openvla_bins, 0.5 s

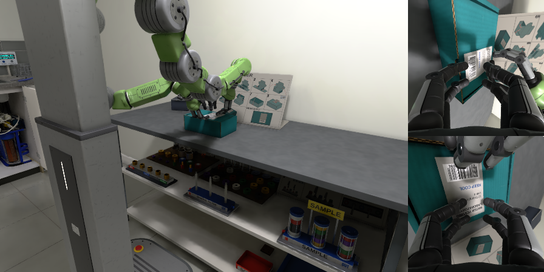R 64 -134 1315, -42 73 54, -67 -65 36, 29, tips 19 -24 146, 18 21 146, -18 21 146, -18 -20 146. L 10 -117 1237, 47 40 79, 39 -89 22, 26, tips 18 20 147, 18 -22 146, -18 -21 147, -18 20 146. Base. Camera 421, 0 -94 -34

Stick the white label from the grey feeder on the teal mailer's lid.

129 128 128 128 128 128 39 128 131 128 128 129 128 128 129 128 128 129 128 94 111 127 128 128 128 49 128 128 128 128 128 128 128 128 128 128 128 128 128 128 128
